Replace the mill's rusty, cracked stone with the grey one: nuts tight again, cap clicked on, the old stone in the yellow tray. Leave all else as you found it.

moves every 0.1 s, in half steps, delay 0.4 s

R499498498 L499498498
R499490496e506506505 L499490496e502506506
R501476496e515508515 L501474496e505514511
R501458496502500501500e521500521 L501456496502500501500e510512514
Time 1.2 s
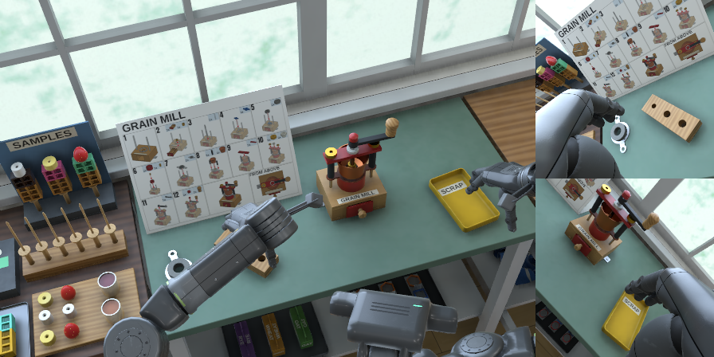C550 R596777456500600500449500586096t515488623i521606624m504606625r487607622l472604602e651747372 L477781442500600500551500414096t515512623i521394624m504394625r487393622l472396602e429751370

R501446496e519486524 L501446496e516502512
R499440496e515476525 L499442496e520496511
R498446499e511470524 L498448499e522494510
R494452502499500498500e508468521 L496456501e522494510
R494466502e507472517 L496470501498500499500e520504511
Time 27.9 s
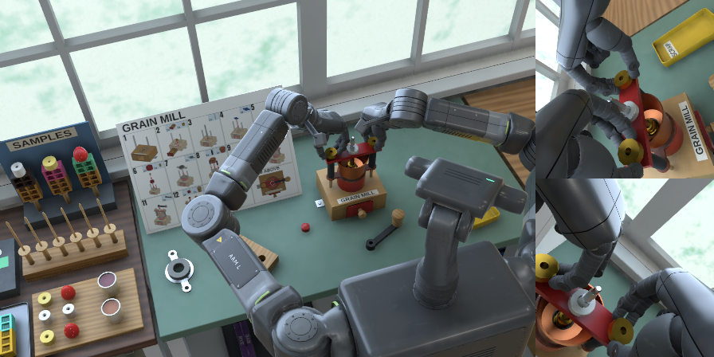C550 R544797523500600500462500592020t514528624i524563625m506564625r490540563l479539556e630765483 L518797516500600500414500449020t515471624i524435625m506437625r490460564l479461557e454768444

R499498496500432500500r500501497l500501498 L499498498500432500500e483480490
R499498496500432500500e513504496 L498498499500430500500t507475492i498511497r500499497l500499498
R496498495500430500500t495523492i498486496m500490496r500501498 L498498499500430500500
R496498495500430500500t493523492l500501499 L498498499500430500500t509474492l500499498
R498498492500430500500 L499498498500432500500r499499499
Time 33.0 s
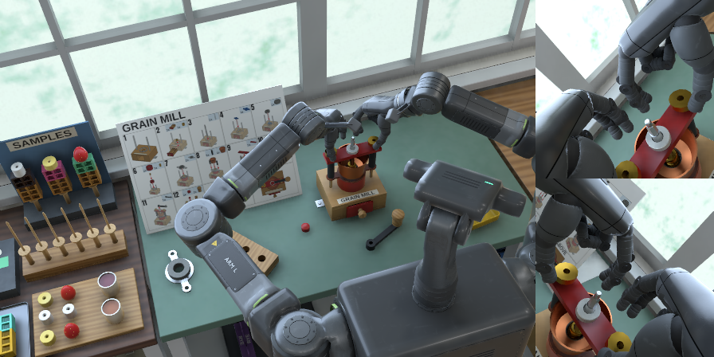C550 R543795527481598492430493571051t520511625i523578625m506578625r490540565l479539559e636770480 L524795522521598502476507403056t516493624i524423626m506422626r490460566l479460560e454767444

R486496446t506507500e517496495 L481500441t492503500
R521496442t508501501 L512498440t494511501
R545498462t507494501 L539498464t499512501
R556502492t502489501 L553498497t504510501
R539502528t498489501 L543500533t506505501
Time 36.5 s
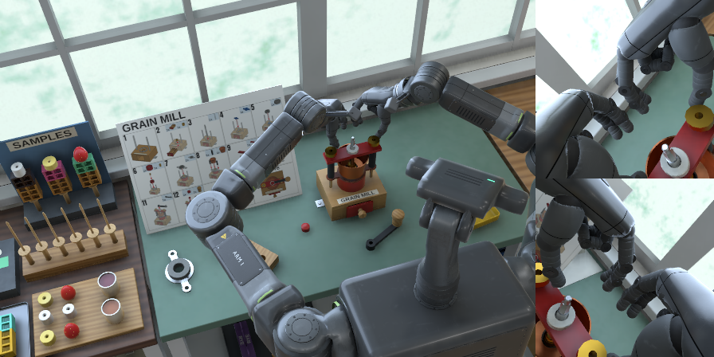C550 R539795533482598491430493571045t512517624i523578625m506578625r490540565l479539559e630769483 L521795528521598502476507403043t516481624i524423626m506422626r490460566l479460560e453767444

R553500489t499496500 L546498493
R545500518t498497500 L543500525t501499500
R517500539t497499500 L520498548
R487498548 L492498552t499495499
R459498533t499502500 L466498533t496495499
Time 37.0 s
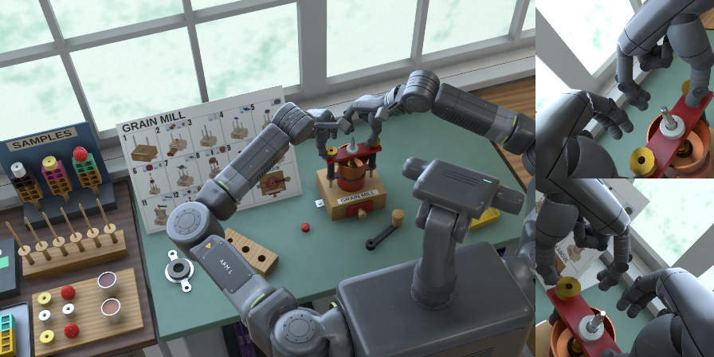C550 R539794524482598492430493571046t518516624i523578625m506578625r490540565l479539559e636769480 L519794518521598502476507403048t514486625i524423626m506422626r490460566l479460560e449767441

R446496509t501504500 L452498506t495498499
R456496477t502504500e478492509 L456496471t496500500e464498475
R480496454t504501500 L476496447
R517496449 L507494444t500502500
R540498459 L532496460t501502500
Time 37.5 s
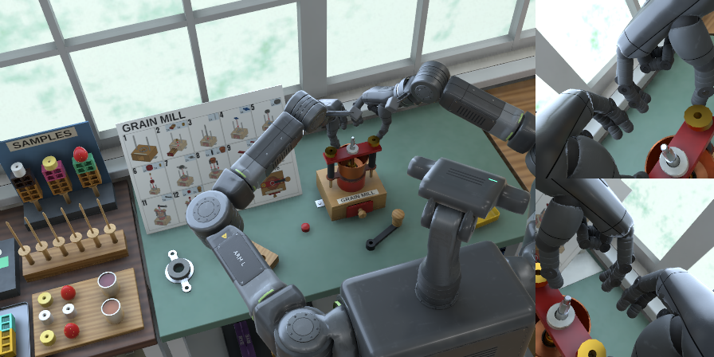C550 R539794533481598491430493571048t512514624i523578625m506578625r490540565l479539559e630769483 L521795528520598502476507403044t516481624i524423626m506422626r490460566l479460560e454767444

R551500489t498496501 L544498495t502501500
R544500516t497497501 L541500528
R518500541t496499500 L520500548t502499500
R487500549 L493500554t499496500
R456500536t498503500 L463500538
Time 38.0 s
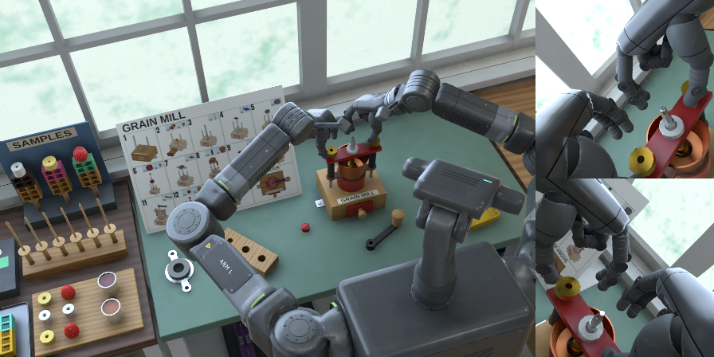C550 R539794524482598492430493571045t518518624i523578625m506578625r490540565l479539559e636769480 L519794518521598502476507403046t513484624i524423626m506422626r490460566l479460560e449767441

R442498517 L448498515
R450496500t502503500 L453494495
R469490492502500499500t502501500 L473488487501500502500
R491476490504494493500 L492476486500506508500t500501500
R506464486509490487500e491466505 L506464484498512515500e506466507
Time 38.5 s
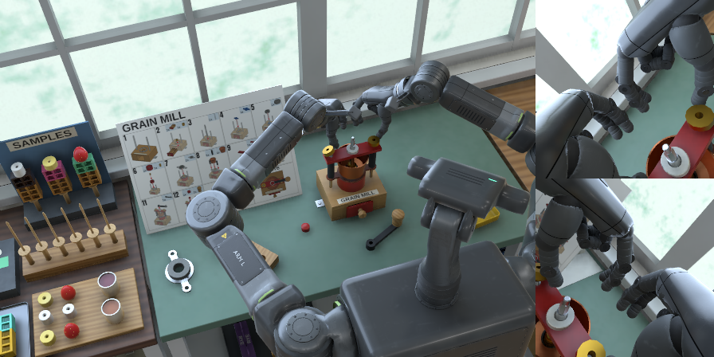C550 R539794534481598491430493571047t512515624i523578625m506578625r490540565l479539559e629769483 L520795529520598501476506403046t515483624i524423626m506422626r490460566l479460560e454767444

R528468473510486485500 L514472469499514519500e503464503
R544486456510486483500 L517488451499512519500
R550496450510486483500 L517496445499512519500
R543498454510488485500 L517498449499512519500
R527498471505492490500 L510498470499510513500
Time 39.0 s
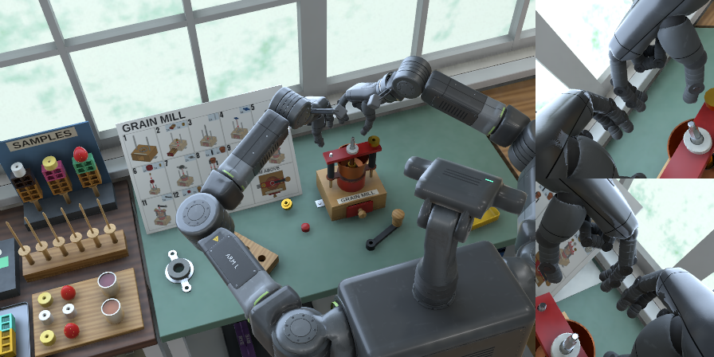C550 R534790532488599494426495567046t515517625i523578625m506578625r490540565l479539559e627764484 L515790526514599500471504404046t515484624i524423626m506422626r490460566l479460560e452762443

L503498489
R499500498
hold
hold
hold
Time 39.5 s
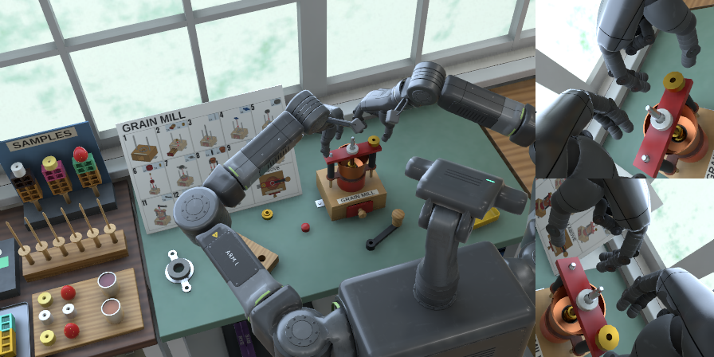C550 R545789523500600501420500560046t515517625i523578625m506578625r490540565l479539559e635762481 L518789515500600500462500408046t515484624i524423626m506422626r490460566l479460560e451759442

hold
R501496496 L499496496
R499496496
R499496496
hold
